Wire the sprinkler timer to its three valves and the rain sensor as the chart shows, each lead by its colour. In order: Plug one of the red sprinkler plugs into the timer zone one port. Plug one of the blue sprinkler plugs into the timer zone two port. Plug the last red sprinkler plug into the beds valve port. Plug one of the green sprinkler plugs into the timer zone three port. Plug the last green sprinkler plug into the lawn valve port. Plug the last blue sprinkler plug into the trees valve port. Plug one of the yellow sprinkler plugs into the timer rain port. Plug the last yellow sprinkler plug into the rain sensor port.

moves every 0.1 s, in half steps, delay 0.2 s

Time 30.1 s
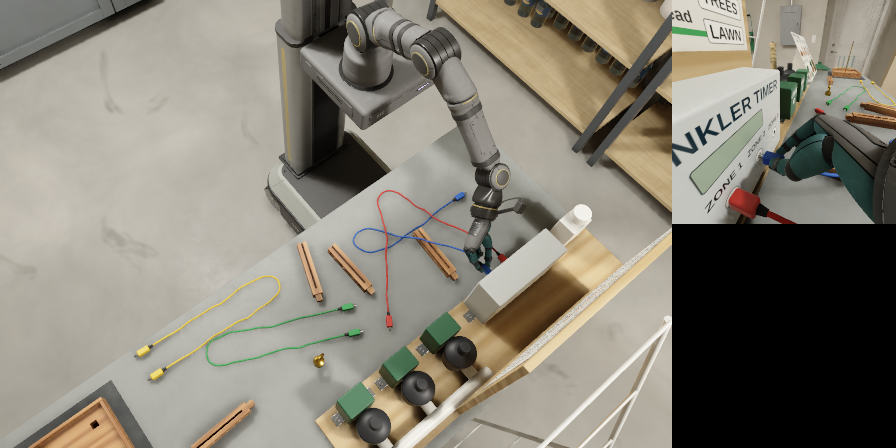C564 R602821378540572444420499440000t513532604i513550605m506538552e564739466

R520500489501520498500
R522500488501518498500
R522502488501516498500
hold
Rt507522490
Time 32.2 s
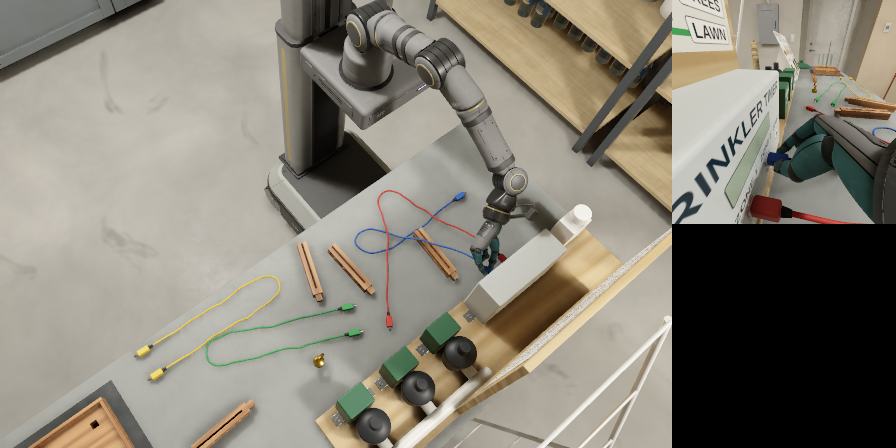C564 R605820376531572439411500454000t507533603i513552605m506538552e567745465

hold
Rt506522490i505476490
hold
R498498501t504517493i503482493
R500498500t501506498i501494498
R501498496t501500500i500501500
Rt501499500i500501500
R498494499t501499500i500502500
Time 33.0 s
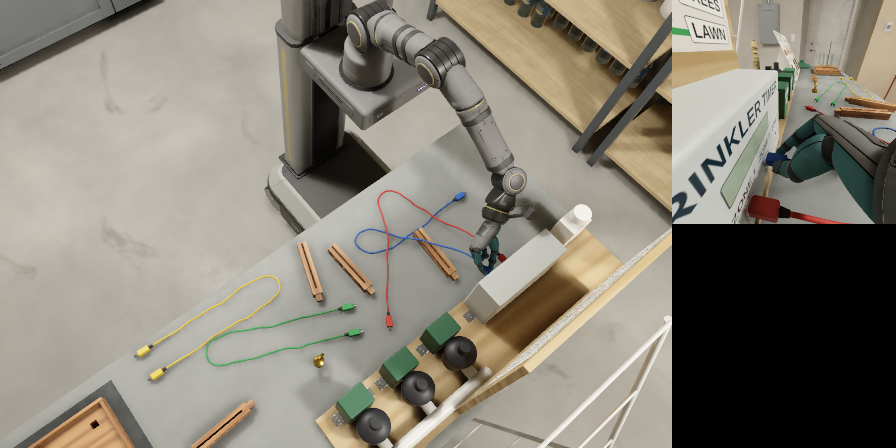C564 R605820376531572439411500454001t507531604i513553606m506538552e567745465

R485476516t501498500i500502500
R469452535t502493500i500505500m500500501
R453434557t503486500i500508500m500499505
R445430568t503489500i500506499m500499507
R446442566t503494500i500502499m500499506
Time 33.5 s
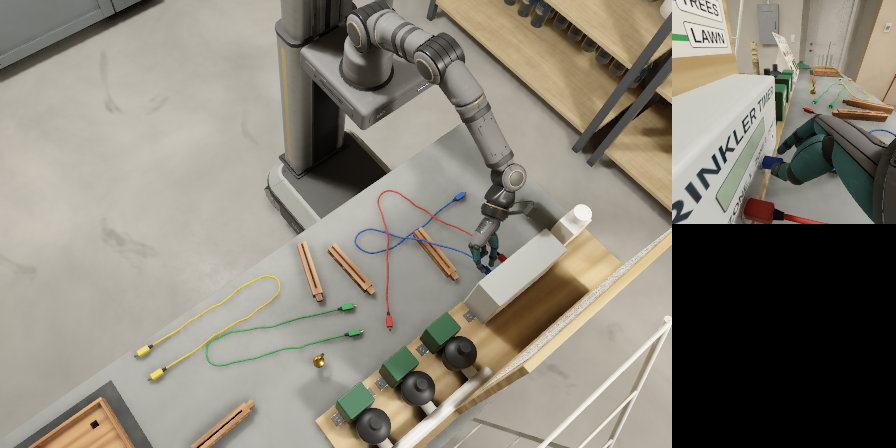C564 R602815379531572439411500454009t509526604i513557606m506538553e564736469

R455456556m500500505
R469476535
Ri500500501
hold
hold
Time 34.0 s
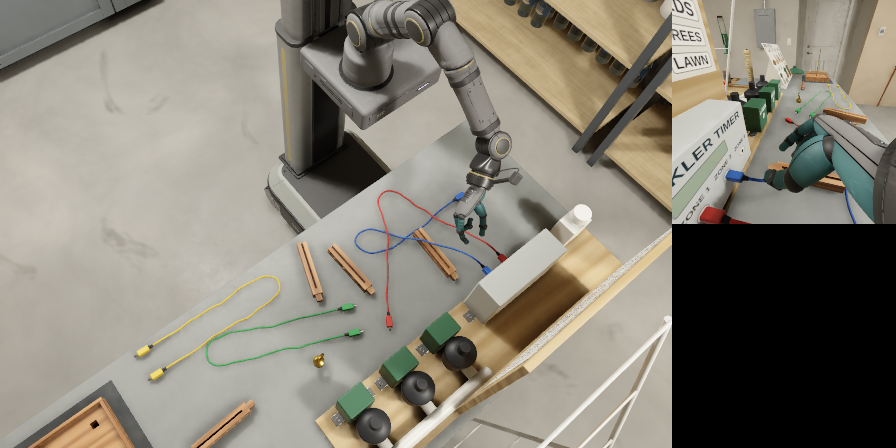C564 R592805391532572438411500454019t512517604i513561605m506536561e558723477

hold
hold
R500500500 B501495500
B501486500
B502475500
B503465500
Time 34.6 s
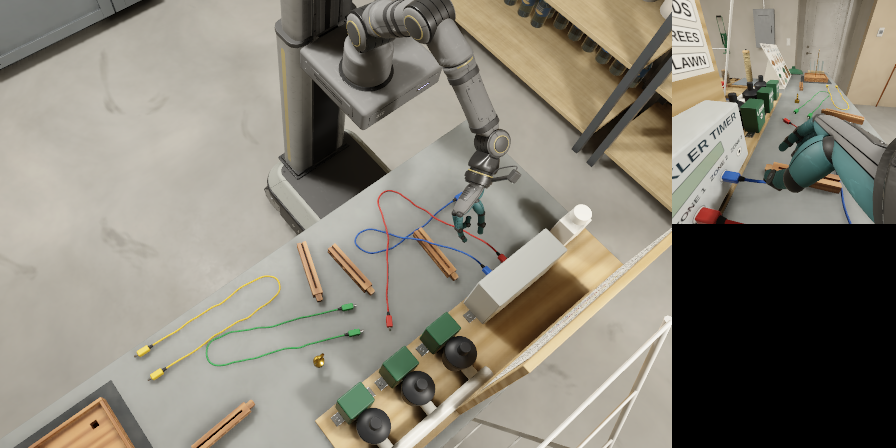C564 R591805390531572438411499454019t512517604i513561606m506536562e556723475

B505456500
B506447500
B507440500
B507433500
B507429501
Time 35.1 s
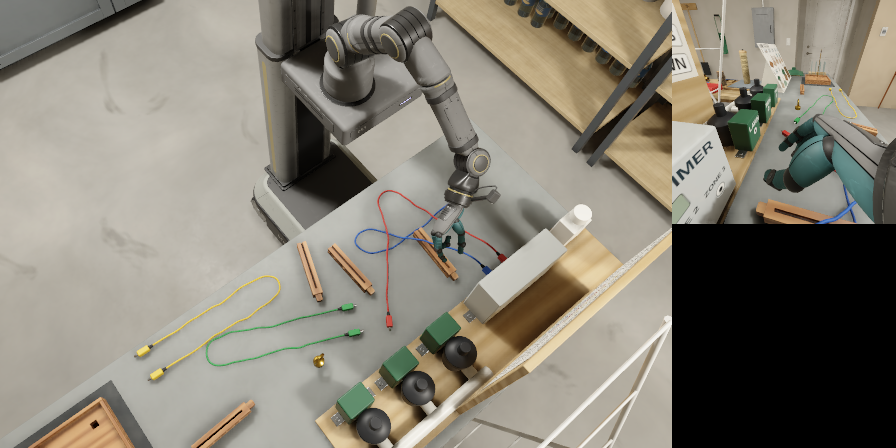C564 R575805374531572439411500454019t512517604i513561606m506536562e540723459

B508426501
B508425500
B508426500
B507428500
B507431500
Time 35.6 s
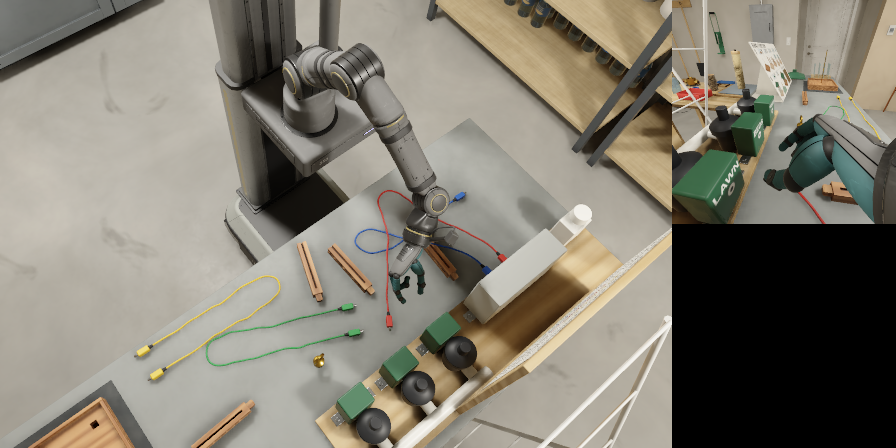C564 R549805348531573439411500454019t512517604i513561606m506536562e515723434

B507436500
B506443500
B505451500
B504459500
B504469501
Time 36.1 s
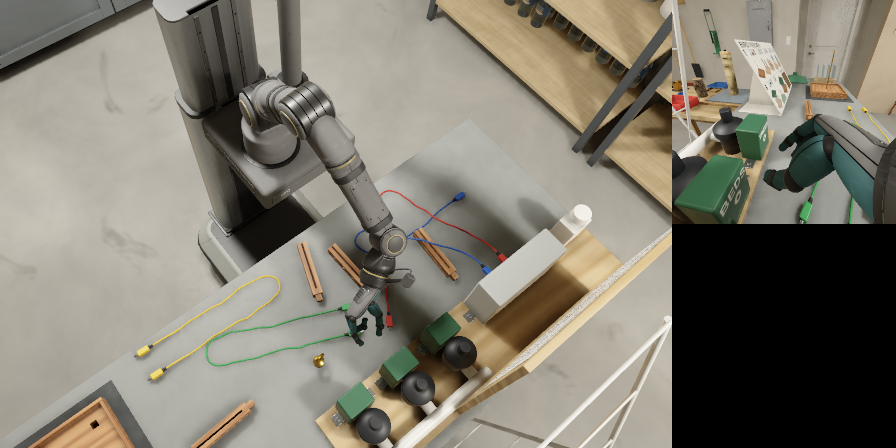C564 R527805327531573439411500454019t512517604i513561606m506536562e493723412

B502480500
B501491500
hold
hold
hold
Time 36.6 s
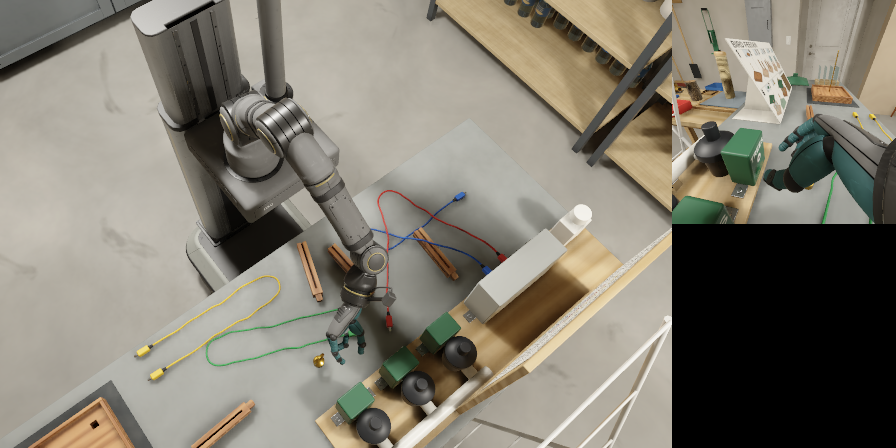C564 R521805320532572439411500454019t512517604i513561606m506536562e486723406

hold
R512504522498508499500
R528508548495518496500
R548514578491528495500
R555518593489536495500
R560522602487538496500
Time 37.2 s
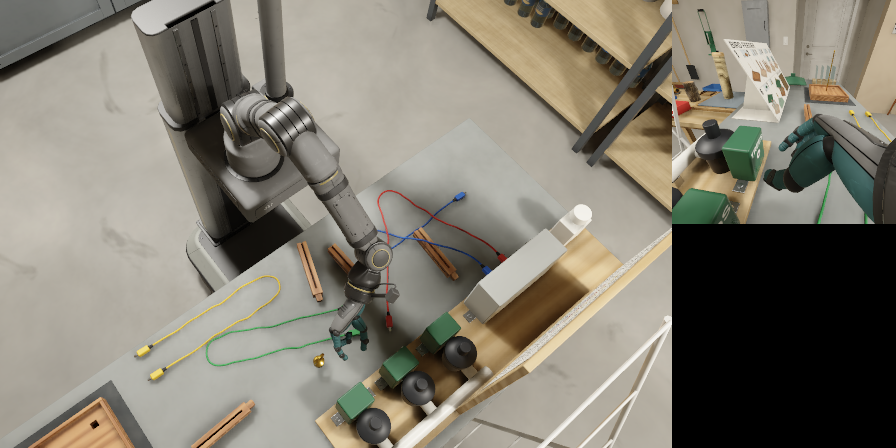C564 R524806325529571436409500459019t512517604i513561606m506536562e490724407

R562524605487538496500
R562528605486534498500
R562530603488532499500
R559536598488532499500
R556542589488532499500
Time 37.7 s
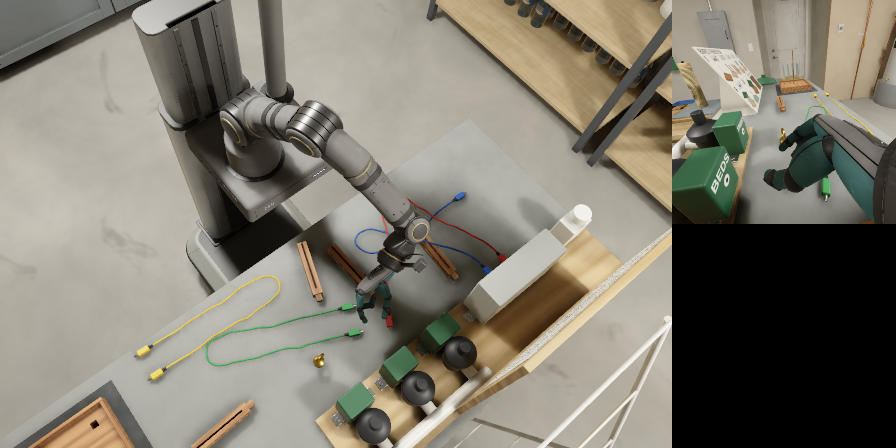C564 R537811347512563423401500485019t512517604i513561606m506536562e504733411

R545554563490528499500
R530562533494522500500
R515556506498516499500
R505544495500510500500
R500526492
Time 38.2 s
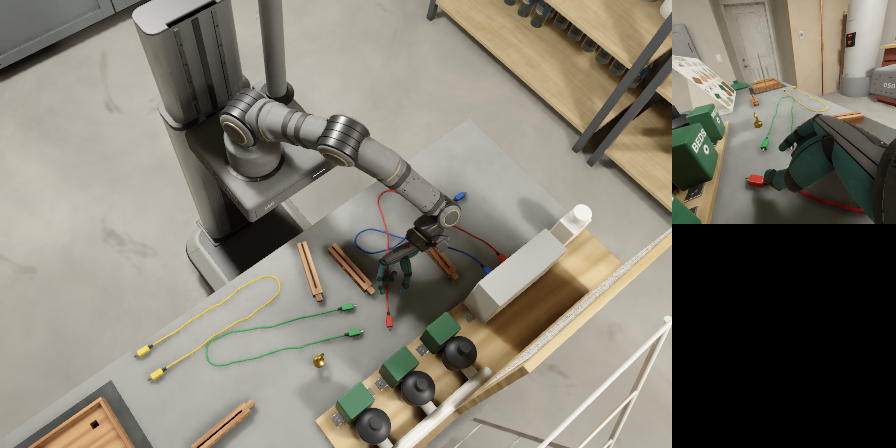C564 R547821361495557418400500506019t512517604i513561606m506536562e516750413

R500514494500502500500
hold
hold
hold
hold
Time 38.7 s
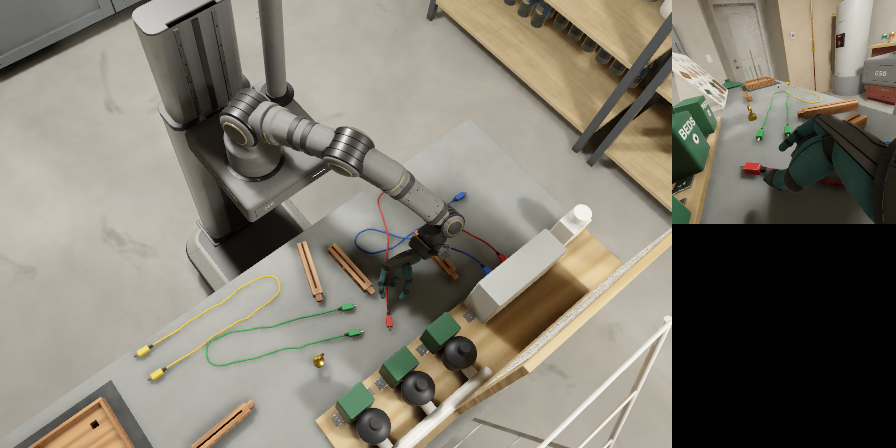C564 R547826360492557419400500510019t512517604i513561606m506536562e517754413

hold
hold
R497498497
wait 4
R495506488504492499500
R491514474508484500500
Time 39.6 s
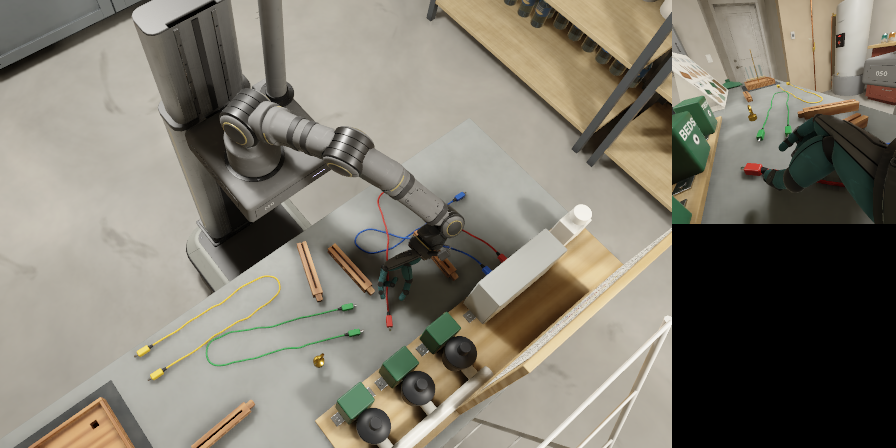C564 R547826360492557419400500510019t512517604i513561606m506536562e517754413

R488520463511478499500
R488520461511478499500
R490520464509482498500
R492520469508486500500t501502501i500495500
R496522472t501504501i500493500
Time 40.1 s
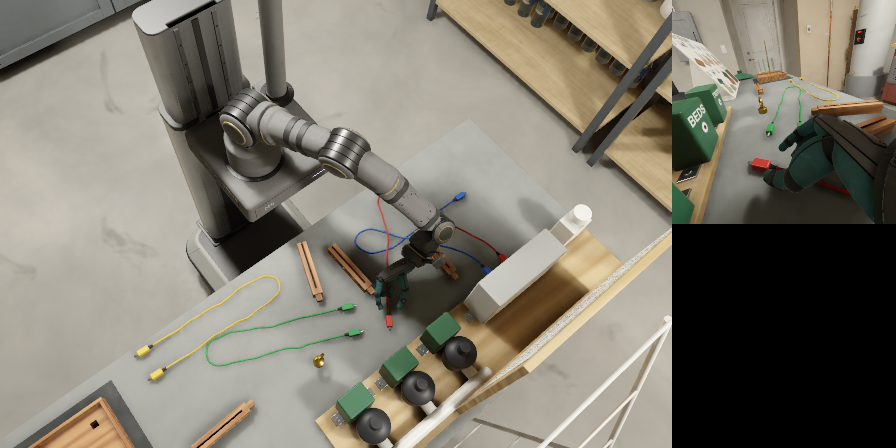C564 R545830354503563422400500497019t512517604i513561606m506536562e514751410

R498522477t500504500i500493499
R501516484t500506500i500493500m499500501
Rt500505500i501494500
Rt500505500i501495500
R498498499t500505500i501493500
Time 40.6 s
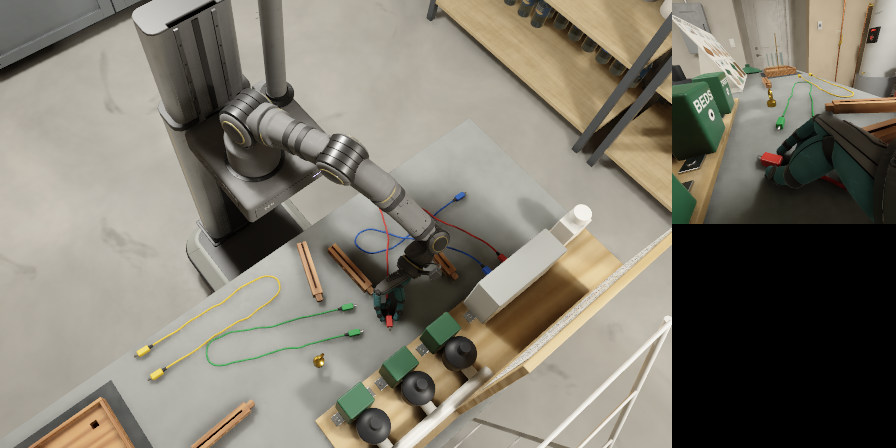C564 R545834349505564424400500493008t513524605i513552606m505536562e514754408

Ri500495500
Rt500505498i500494497m500500499
Rt501511496i502490495m501500497
R499496498t501515495i502487494
R500472494500496500500m500500497
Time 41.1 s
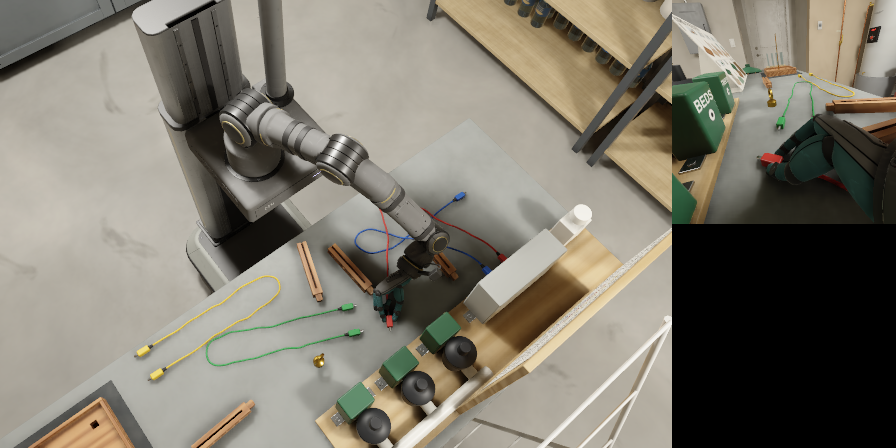C564 R545834349505564424400500493004t513526605i513548605m505537561e514754408

R497442489500490500500i502487495m500500497
R487412486500480500500
R475400485500472500500m500500497
R460406487500464500500
R449424488500460500500
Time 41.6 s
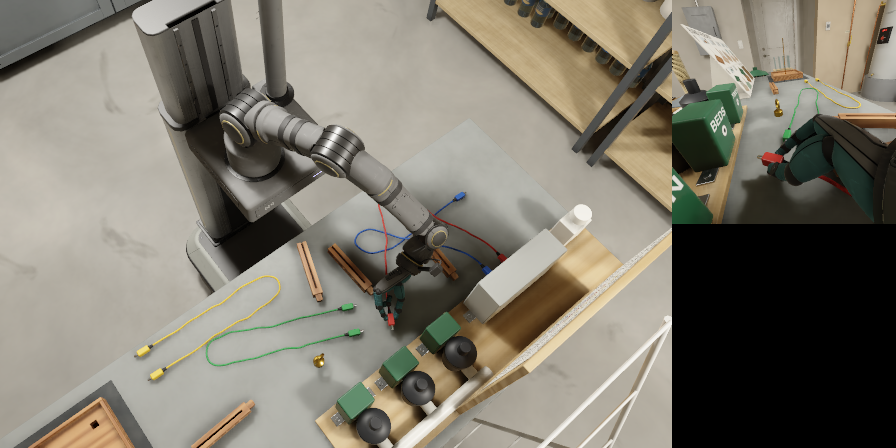C564 R544822347513564424401500483003t512526604i513548605m505537557e509741409

R439452487500458500500t502514496m500500498
R437478482500458500500
R446508472500462500500
R462530460502466501500m500501498
R491544452502472501500
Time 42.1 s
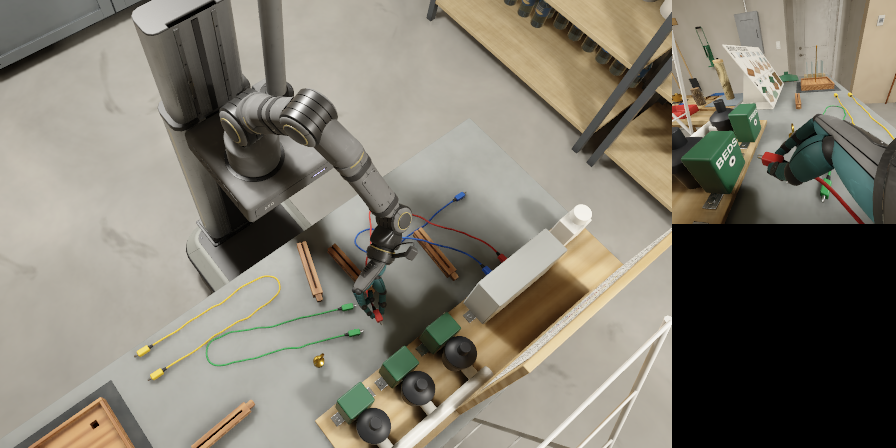C564 R533812344536564432411500454003t513527604i513548605m505537555e495723412

R515546448502480501500
R525536455500488500500
R524526465500492500500
R514514479
R508506488
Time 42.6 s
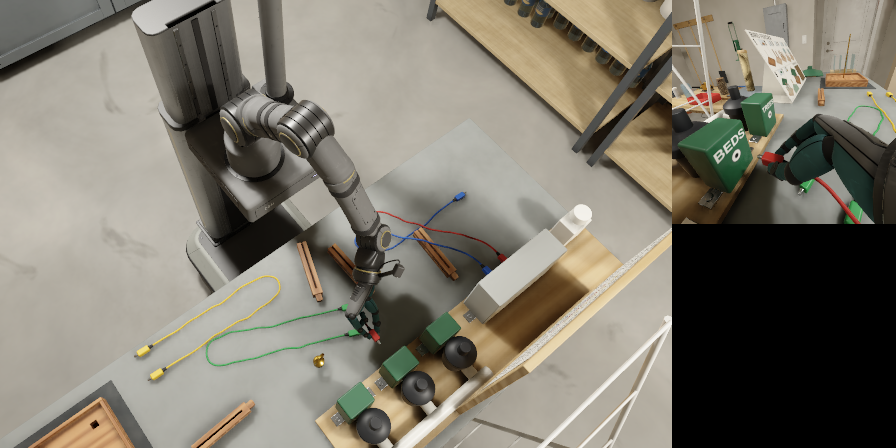C564 R534820335545565438419500441004t513527604i513548605m505538553e496729407

hold
R501500498
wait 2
R507502490
R514502479
R518502474
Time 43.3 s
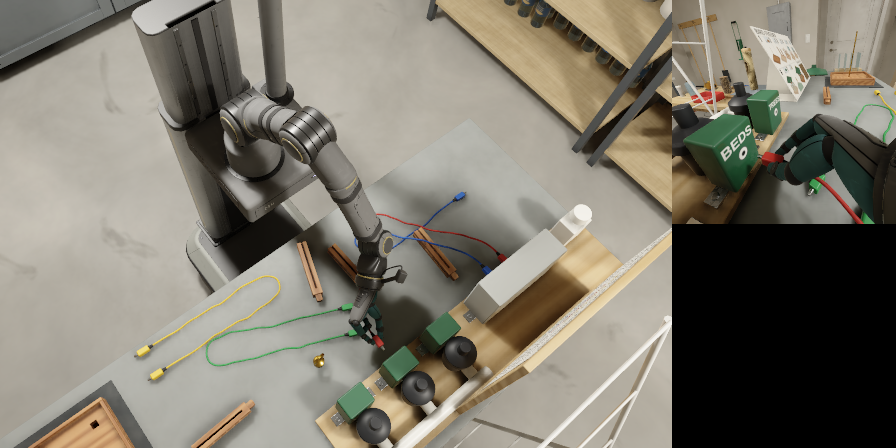C564 R536821333545565439420500441004t513527604i513548605m505538553e497730406

R515502475498498499500
R511500482
R508500486
R507498491
R505498491
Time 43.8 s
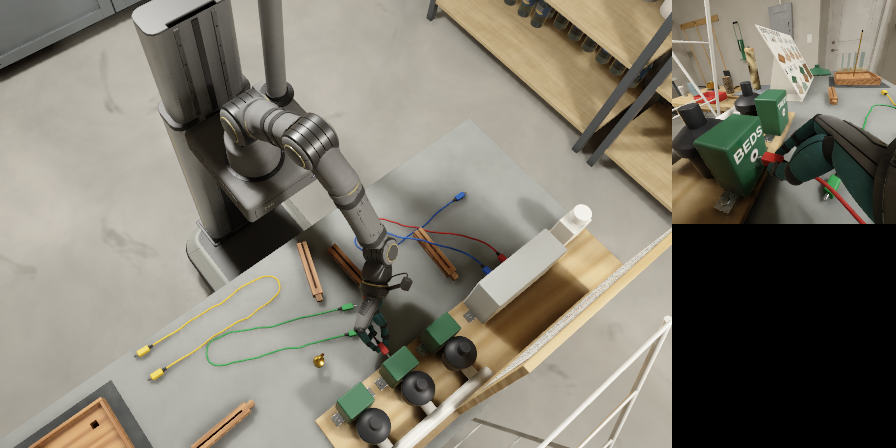C564 R539822329546564438420500440004t513527604i513548605m505538553e498733404

hold
hold
hold
R507500491500506500500t504516495i503485494
R513500489500512500500t504523491i504479490
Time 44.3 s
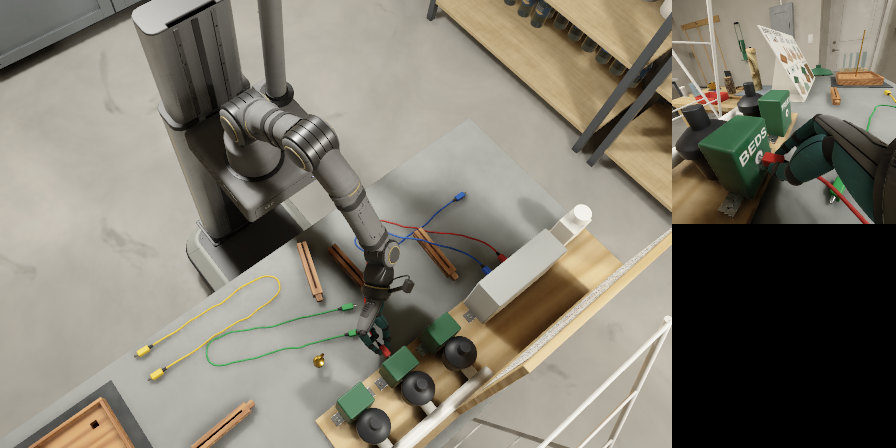C564 R539821328546564439420500440004t512527604i513548605m505538553e498734404

R518500487500516500500t505523490i504478489
R520500487500516500500t506523490i504477488
R520500487501516498500i504477489
R521502485501514498500
hold
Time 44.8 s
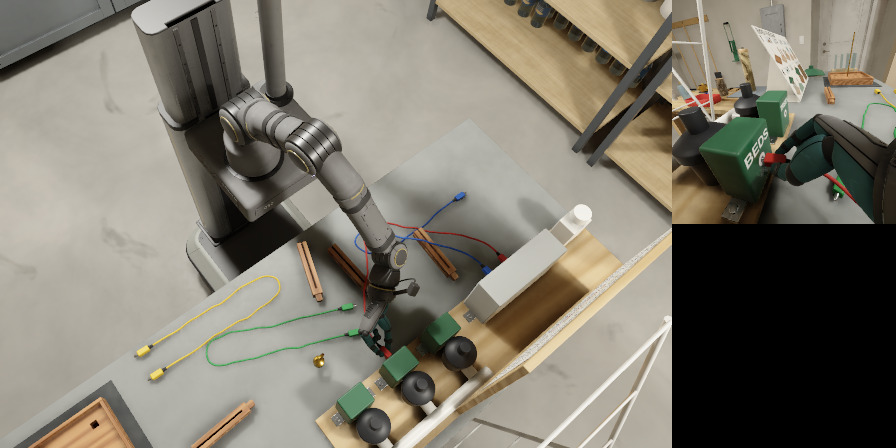C564 R541821327540564435415500448002t509529603i513549605m505538553e500737403

Rt506521491i505475488
hold
hold
R505502495
R501502498
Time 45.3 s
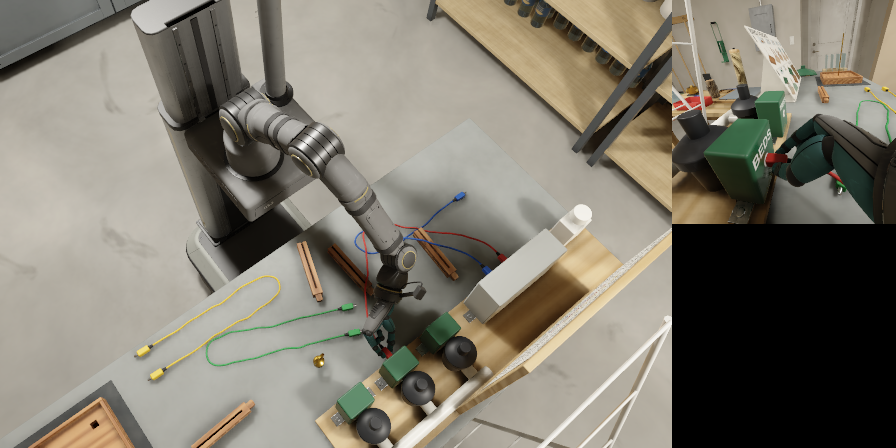C564 R542821326537564433412500452001t508530603i513549606m505538553e501738403

R495500503
R492500506
R493500504
hold
hold
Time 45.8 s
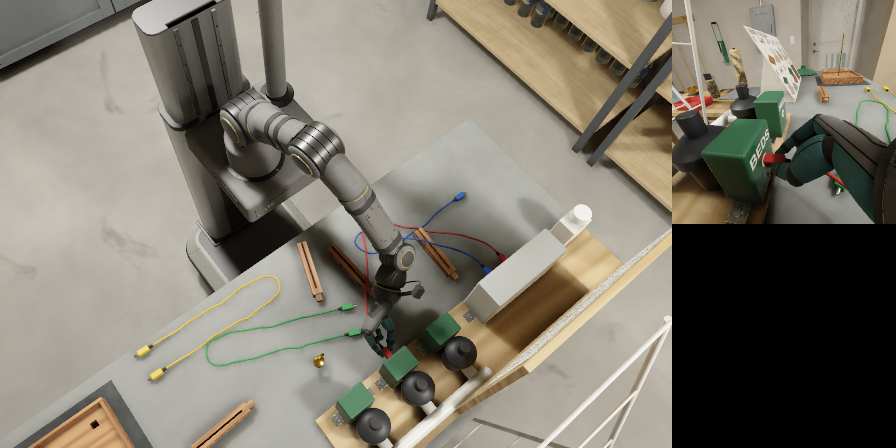C564 R541821326537564433412500452002t510528603i514548605m505538553e501737403

R498498499t503517494i503482492
R501498498t501506498i501494498
Rt500499500i499501500
R498494499t500499500i499501500
R488478513500492500500t500499500i499502500
R473458528500484500500t501498500i500502500
R456446539500472500500t501495500i499507500m500500501
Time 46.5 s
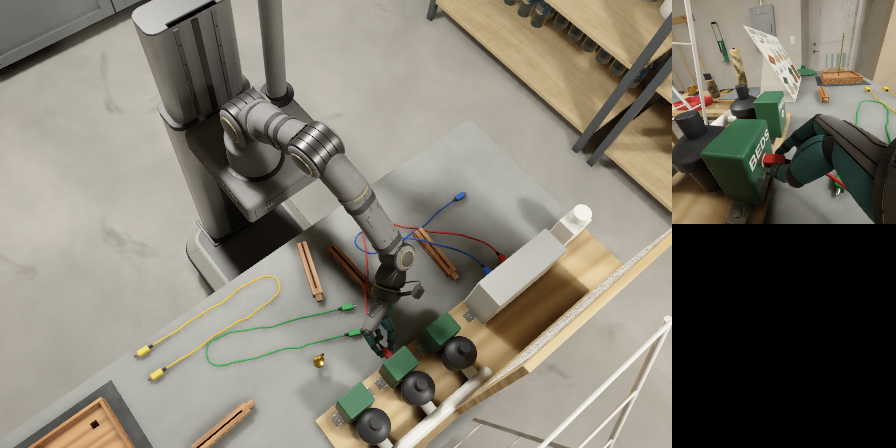C564 R541821326537564433412500452006t509526604i513550606m505538553e500736403

R445446540498464499500t502491500i500510499m500501503
R442462529498460499500t502493501m500500504
R445478520497458497500i500505500m500499507
R447492510499458498500
R448498506499458498500t501500500m500499504
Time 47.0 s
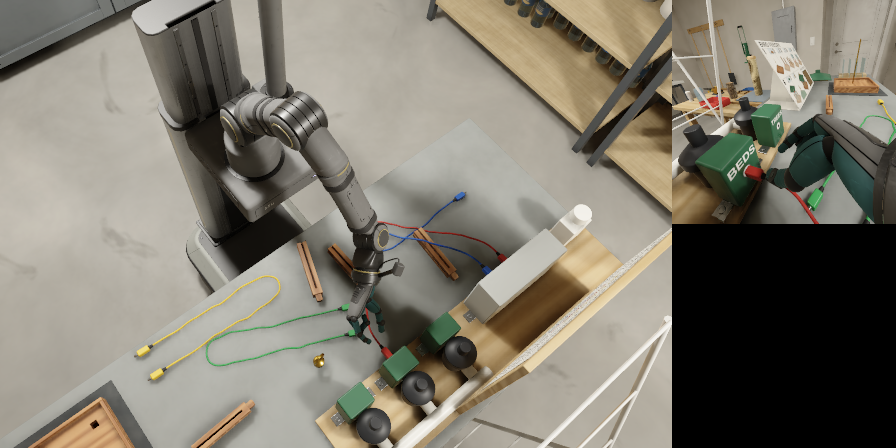C564 R532811334552563442426500433018t511518604i513560605m505538556e489720411

R449502504499458498500m500500502
R451506505499456496500
R453510505499456496500m500500501
R452514507499456496500
R453516505497456495500
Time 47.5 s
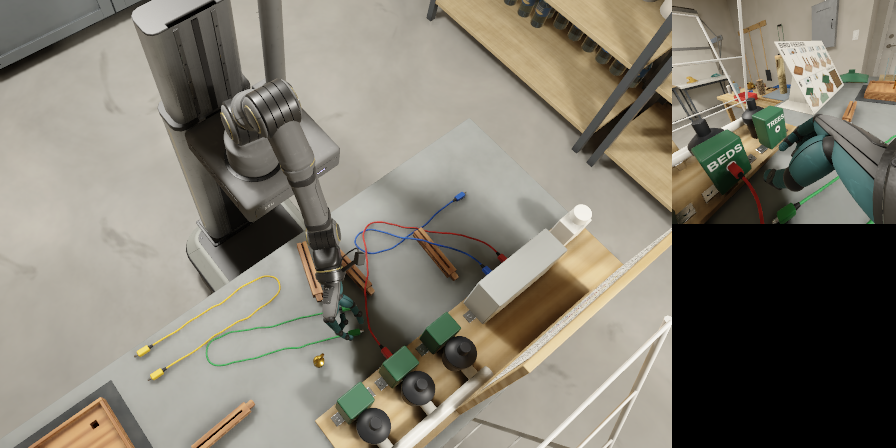C564 R521811336569561461450500413019t512518604i513561606m505537562e477717410

R453520505497456495500
R459526505499456496500
R467534505499456496500
R482544503501460498500
R495552503501466498500
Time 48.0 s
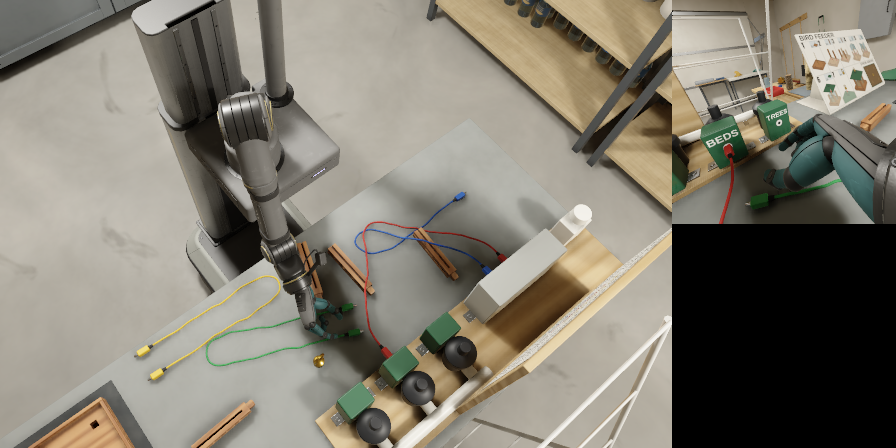C564 R512815338580558484480500402019t512518604i513561606m505537562e465720402

R505548504500474500500
R508540502500482500500
R506524502500488500500
R504514499
hold
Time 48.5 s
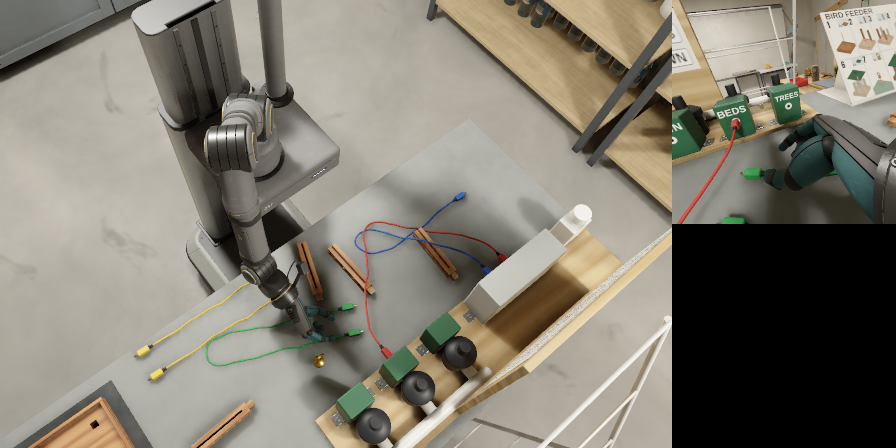C564 R511825340582557502502500400019t512518604i513561606m505537562e462729394

hold
hold
R500500500
hold
hold
R502500501
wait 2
R500500500
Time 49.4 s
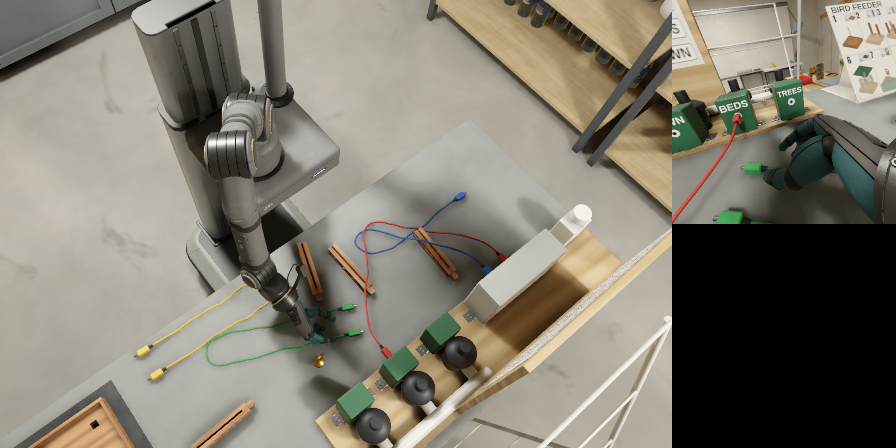C564 R512826340582557503504500400019t512518604i513561606m505537562e462729393

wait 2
R521512500
R541524501
R554532501
R549530502t500503500i499497500
R537528500t500505500i499494500
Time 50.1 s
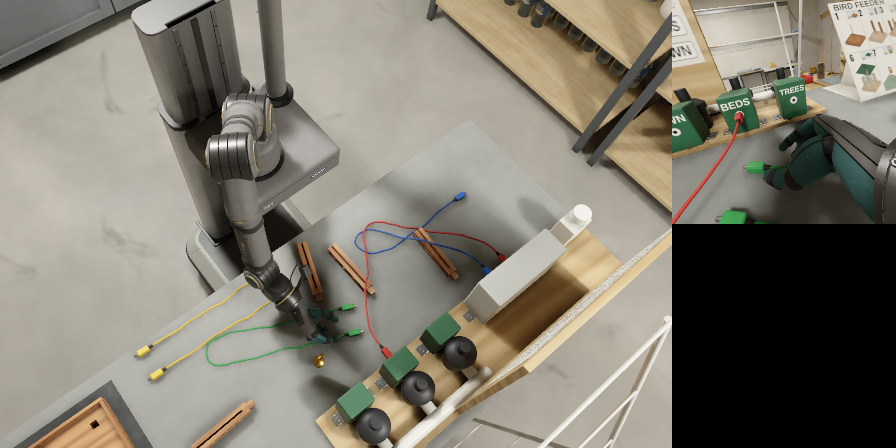C564 R516829340582557503504500400019t512518604i513561606m505537562e464732391

R529526502i500494500
R518518501t500504500i500493500
R508508500t500504500i501493500
Rt500504500i501493500
Rt500504500i501493500
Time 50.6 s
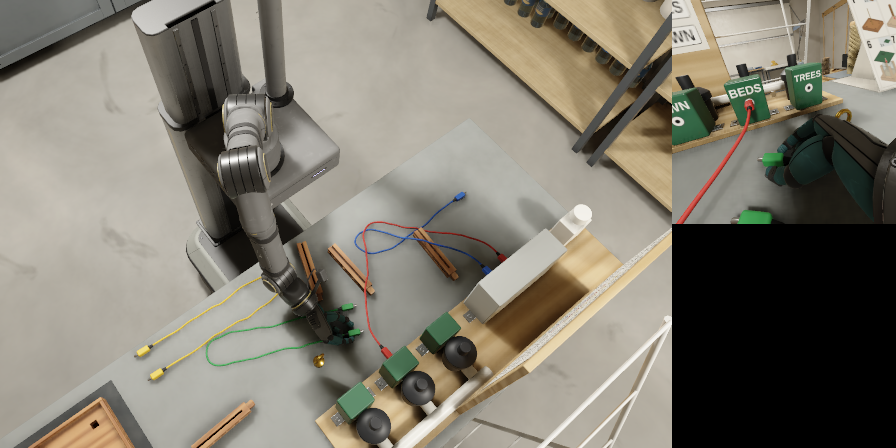C564 R523834340582557503504500400010t513523604i513554606m506537562e468737389

Rt500504500i501493500
Rt500503499i500495498
Rt501508497i502491496m500500498
Rt501514495i502487494m500500497
hold
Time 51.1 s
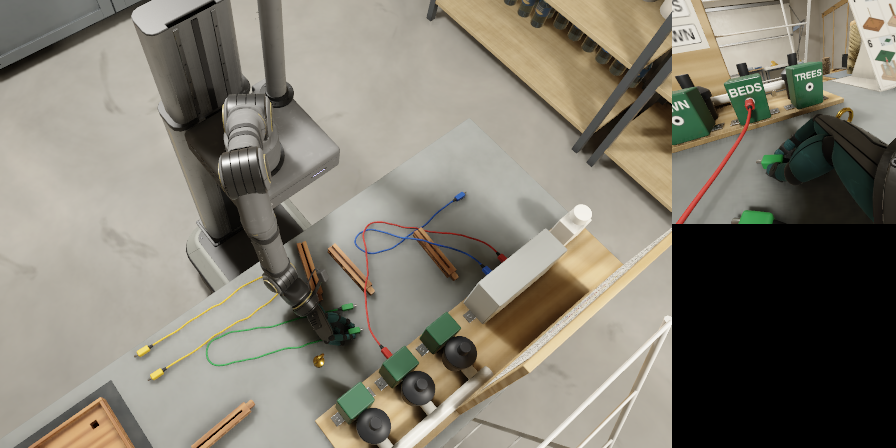C564 R523834340582557503504500400005t513525605i513548606m505537562e468736389

Rt501514496i502487495m500500497
hold
R500494500500502500500m500500497
R506470500500508500500
R510440501500516500500
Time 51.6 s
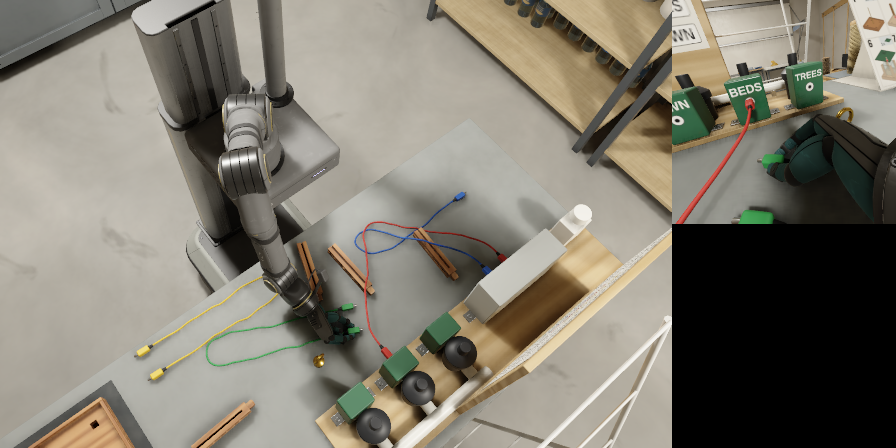C564 R523834340582557503503500400004t512526604i513547605m506537557e468736389

R513408504500526500500t502514496m500500498
R512388510500536500500
R509380513500540500500
R504382516500542500500m500500498
R500386515500544500500
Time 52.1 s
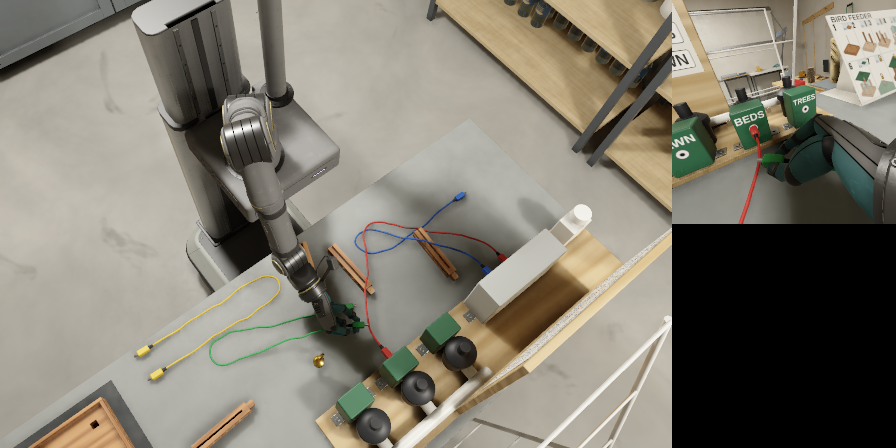C564 R525815341581557487483500401004t513526604i513547605m506537555e471721402

R498386514500546500500
R499386512500546500500
R501386513500544500500
R500386515500544500500
R502386515500544500500
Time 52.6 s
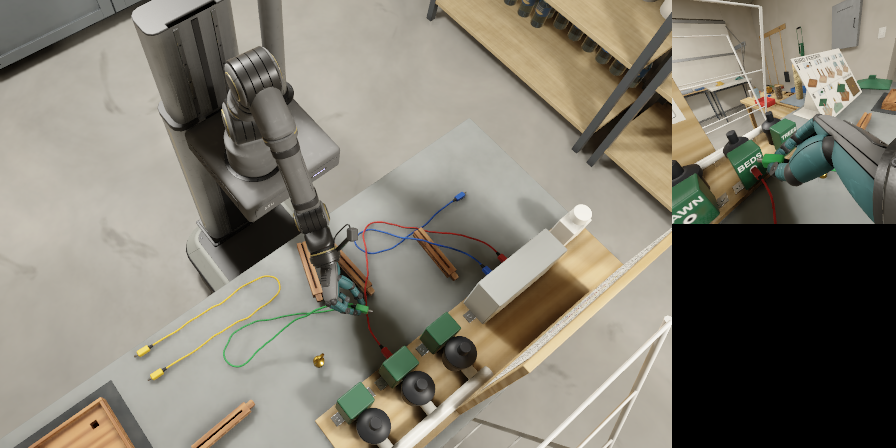C564 R524791343572557461452500412004t513526604i513547605m506537553e471708427

R502392513500542500500
R503402511502540501500
R502418509502534501500
R500434506502528501500
R501458504
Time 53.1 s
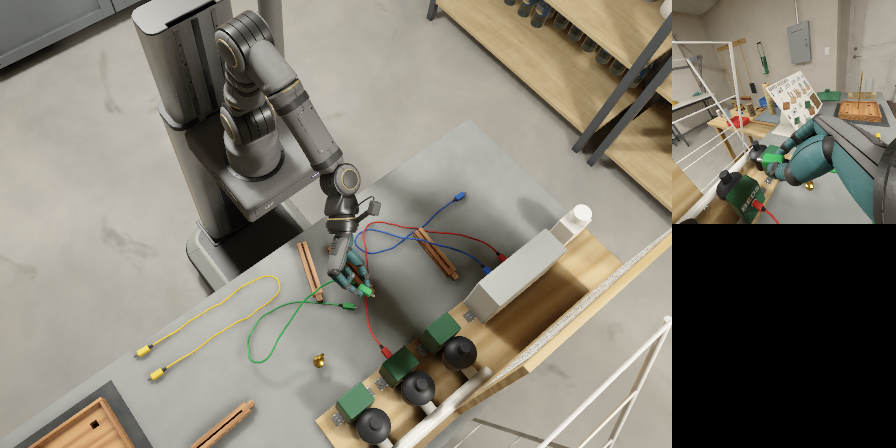C564 R524768346557557441428500431004t513526604i513547605m506537553e467705441

hold
hold
hold
hold
hold
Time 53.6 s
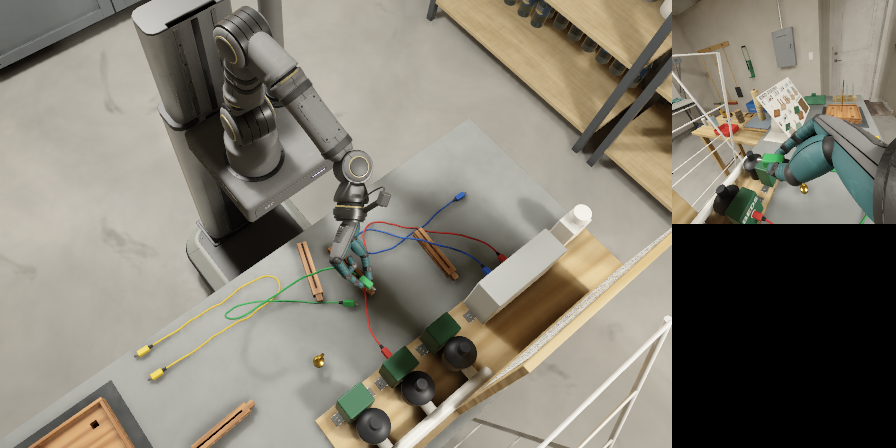C564 R524763346553557437423500436004t513526604i513547605m506537553e466705442

R499500498
hold
R499500496
hold
hold
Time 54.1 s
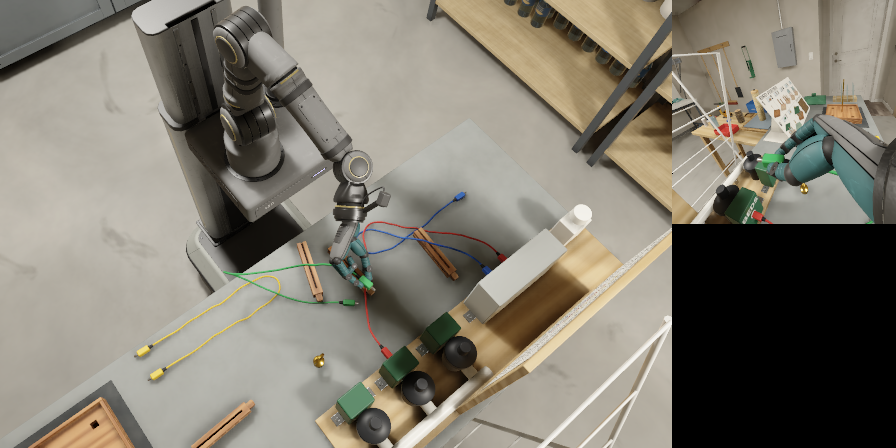C564 R524763346553557437423500436004t513526604i513547605m506537553e466705442

hold
hold
hold
B500501500
B500509500
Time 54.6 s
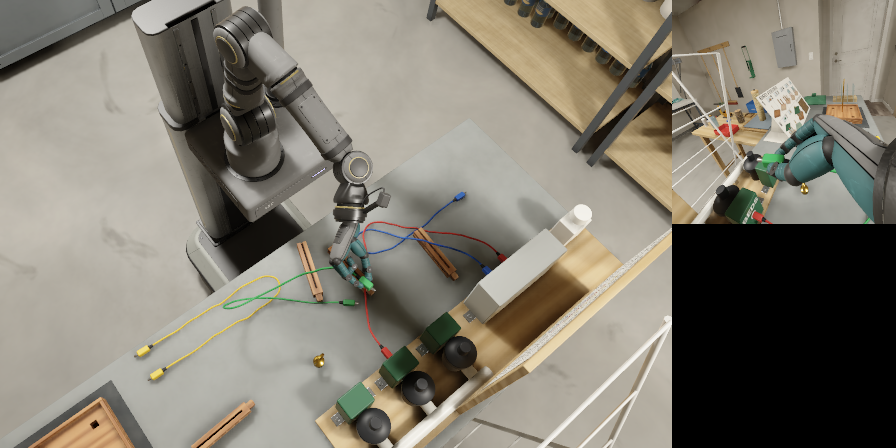C564 R524763346553557437423500436004t513526604i513547605m506537553e467705442

B500525500
B499541500
B499551501
B499551501
B500543501
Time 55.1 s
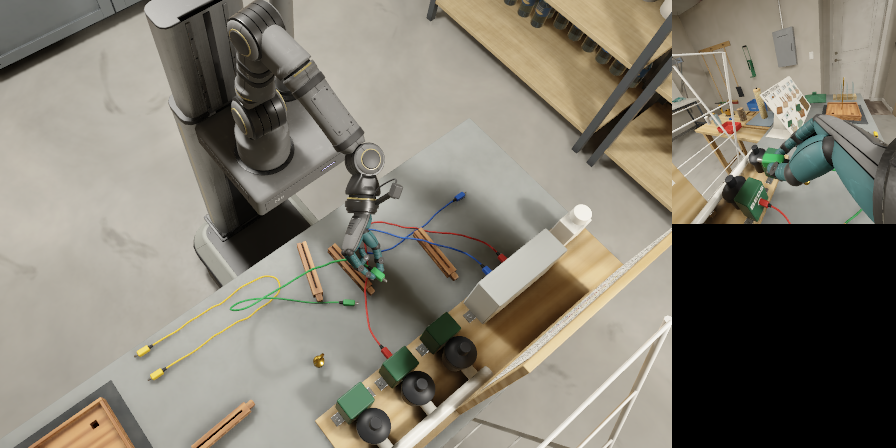C564 R534763355553557437423500436004t513526604i513547605m506537553e477705450

B500528500
hold
hold
hold
hold
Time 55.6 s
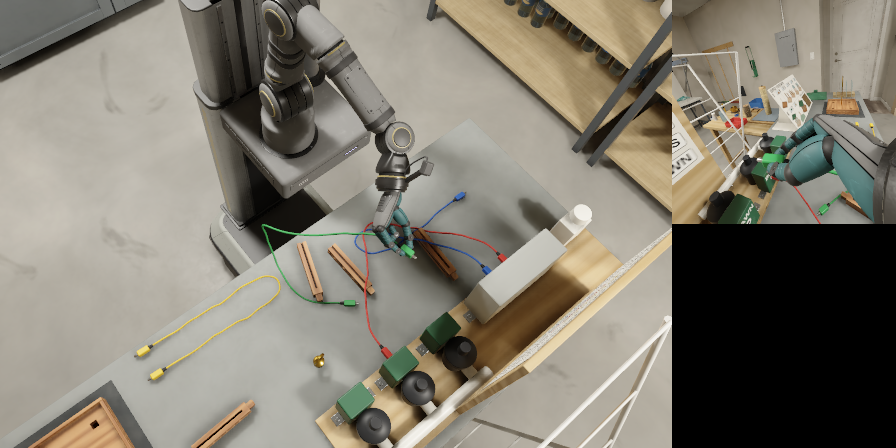C564 R544763362553557437423500436004t513526604i513547605m506537553e487705458

hold
hold
hold
hold
hold
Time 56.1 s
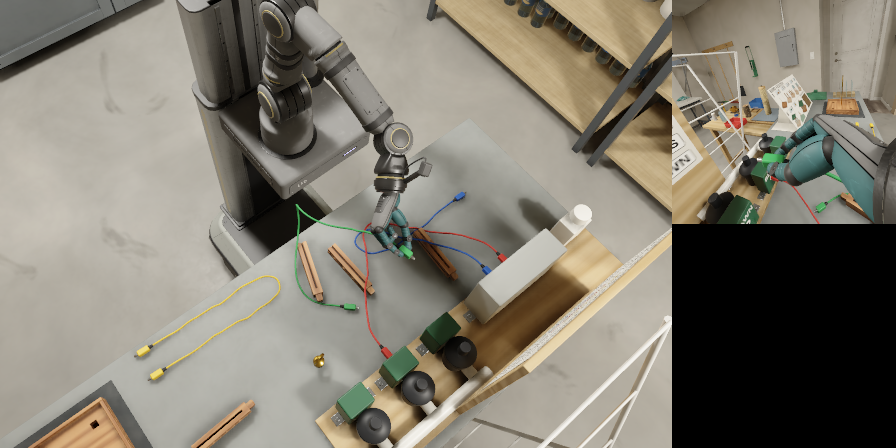C564 R544763362553557437423500436004t513526604i513547605m506537553e486705458

hold
hold
hold
R518524509500502500500
R538552521500504500500
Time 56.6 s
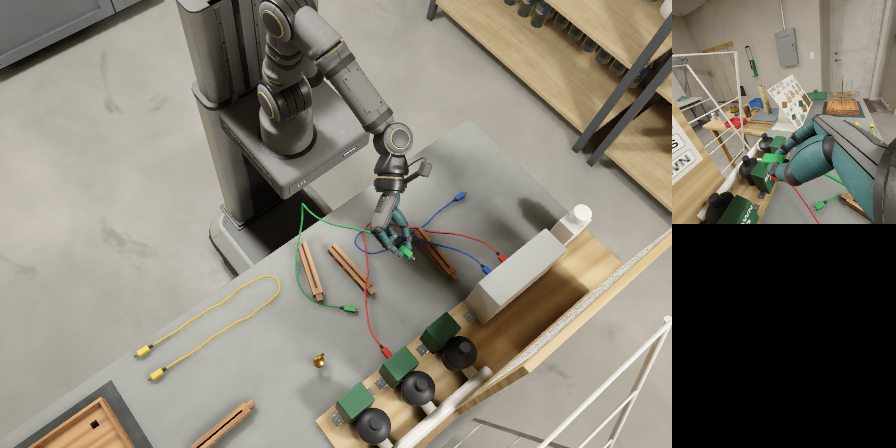C564 R544763362553557437423500436004t513526604i513547605m506537553e486705458

R559582535500506500500
R570596541500508500500
R574602546500508500500
R576606547500508500500
R574606546500508500500
